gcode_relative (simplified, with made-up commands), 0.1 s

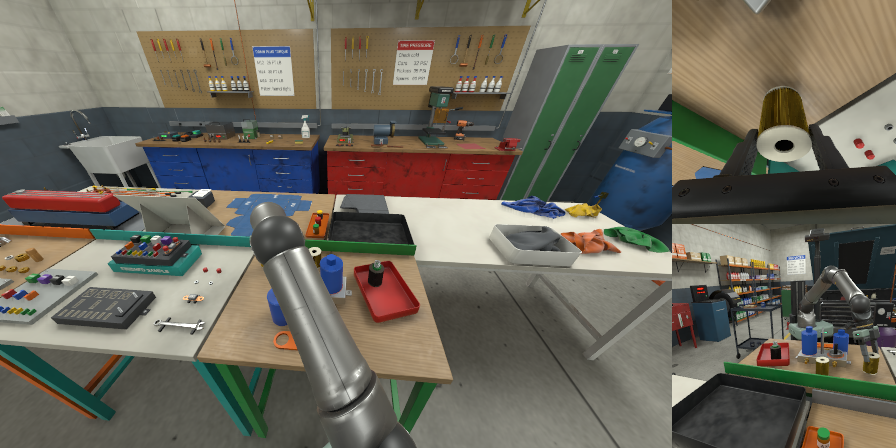R 759 -42 95, 33 9 -94, -25 97 0, 57. Base. Camera 8 101 694, 70 -46 -55, -54 -84 0

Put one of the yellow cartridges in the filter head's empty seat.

G91 G1 X-15.2 Y-4.5 Z14.6 A0.1 B0.0 C-9.2 S51.2
